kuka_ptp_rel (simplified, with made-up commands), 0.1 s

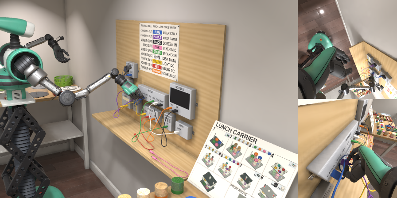R joints 39 23 -4 79 -11 -82 90, 635 -440 216, 54 5 -84, 8 -100 0, 8, tips 16 31 107, 18 62 110, 6 45 63, -10 43 56, -22 42 51. L joints -21 83 44 120 117 -75 134, 405 253 408, 35 -91 -21, -10 -25 96, 20, tips 15 -29 124, 21 -64 125, 4 -65 125, -12 -65 122, -28 -67 109. Torso joints 390. Base. Camera -285 -2025 737, 51 82 -28, 85 -53 1

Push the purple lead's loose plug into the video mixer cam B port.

R: PTP_REL {A1 0.09, A2 0.02, A3 0.02, A4 -0.27, A5 0.01, A6 0.21, A7 -0.01}
R: GRIP(0.0)
L: PTP_REL {A1 0.01, A2 -0.06, A3 0.02, A4 0.01, A5 -0.02, A6 -0.05, A7 -0.01}
L: GRIP(20.3)
